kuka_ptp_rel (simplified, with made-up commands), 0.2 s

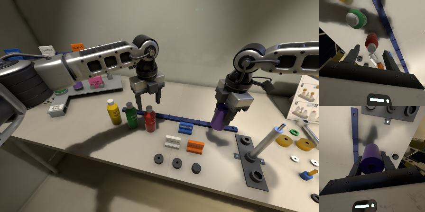R joints 112 48 -118 105 -79 76 -45, 440 -226 154, 0 0 -100, -99 -11 0, 51. L joints 87 15 -84 76 -94 95 -89, 501 40 159, 0 0 -100, 51 -86 0, 68. Torso joints 456. Base. Head 0 42. Camera 124 0 486, 74 0 -67, 0 -100 0

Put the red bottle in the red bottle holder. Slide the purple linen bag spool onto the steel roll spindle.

R: GRIP(47.0)
L: PTP_REL {A1 -2.52, A2 0.01, A3 -1.45, A4 -0.18, A5 -1.84, A6 -2.66, A7 -0.18}
